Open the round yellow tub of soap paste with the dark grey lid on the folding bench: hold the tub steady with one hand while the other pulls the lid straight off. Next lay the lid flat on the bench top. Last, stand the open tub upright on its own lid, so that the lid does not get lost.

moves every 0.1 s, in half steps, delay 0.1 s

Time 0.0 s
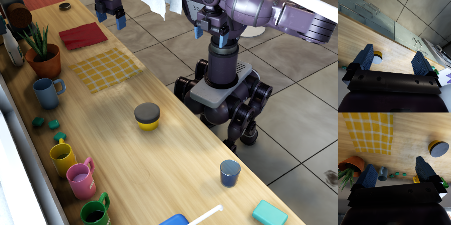C544 R440665546500600500578500437094e413632628 L534672519501600500578500438094e612639485

hold
R502504496499504497500 L496502496500492500500
R503512490501508494500 L488504488500478500500
R504520482502514487500 L479508479500462500500
R506528474502518483500 L473514469500448500500
R508532470501522480500 L467516463500438500500
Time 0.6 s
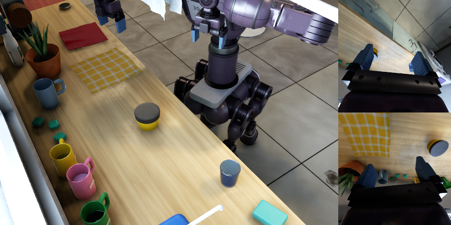C544 R441668544507600500573495432094e413633626 L531673516501600500589500455094e611640484

R509536469499526479500 L463516462500432500500e478500496
R511538470500528478500 L462516459500428500500e475498497
R509538469500526478500 L460516458500428500500e473500496
R510538467500526478500 L460518458500428500500e474504494
R511536465500526478500 L460520458500428500500e473502496
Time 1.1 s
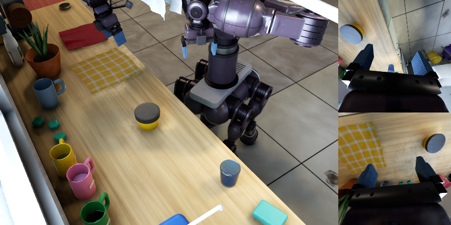C544 R443677535525597497553483417094e412640621 L521677506501600501599499517094e605641483

R510536467501528476500 L461518461497428501500
R510536467501528476500 L461518461497428501500
R510538467500526478500 L461520461500426500500
R511538465500526478500 L462522459500426500500
R510536467500526478500 L462522459500428500500
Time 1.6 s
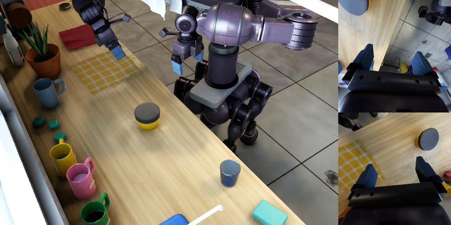C544 R446687526543589489526476407094e411647617 L511683495501600501567499575094e597642481

R510536467500526478500 L460520463499428502500e470502498
R512538468500526478500 L460520463499428502500e467500499
R510538467500528478500e497528492 L461520461500428500500e467502499
R510536467501528476500e499528493 L461524461500428500500
R510536467500526478500 L461524461500428500500
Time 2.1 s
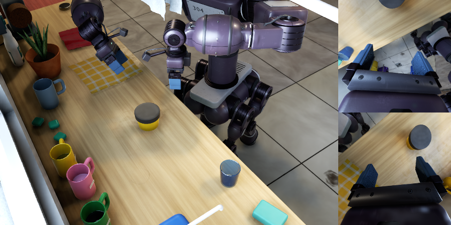C544 R448697518557579476497473404094e410656614 L501688485501600501506499600094e588643481

R512538468500526478500 L462524463500428500500
R510538467500528478500 L462526463500428500500
R510538467501528476500 L461528465497428501500
R512536468500526478500 L463528466497428501500
R511536470500526478500 L463528466500428500500
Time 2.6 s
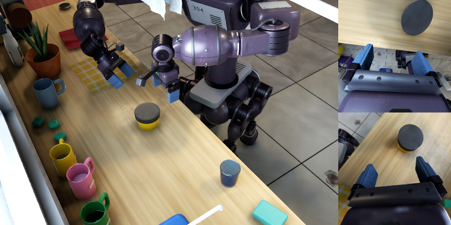C544 R451707509565566462468478408094e410665612 L491695475500600501444500583094e578646481

R511538470500526478500 L461532465500426500500
R511540470501528476500 L461536470500426500500
R511538470500528478500 L464536473499428502500
R512536470500526478500 L465538476497428501500e461512507
R514538471500526478500 L468544480498428499500e460514509
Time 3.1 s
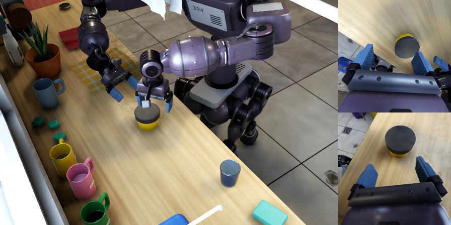C544 R454717501565553446443487419094e411676610 L481704467500600501404499529094e567650482

R512540475502526479500 L471544486500432500500e465518507
R511532478501524480500 L479542492499440502500
R511522483499518484500 L487534500499452502500
R508520488499512488500 L493528505500464500500
R504514493501508494500 L496518503500478500500
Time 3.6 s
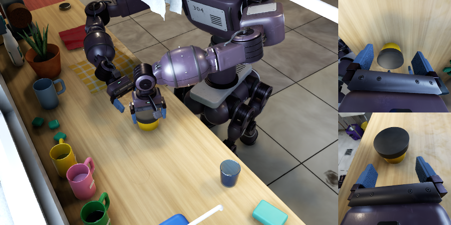C544 R457725495562542433427499432094e412686609 L475715465500600500403500476094e559655484

hold
L500498500
hold
hold
hold
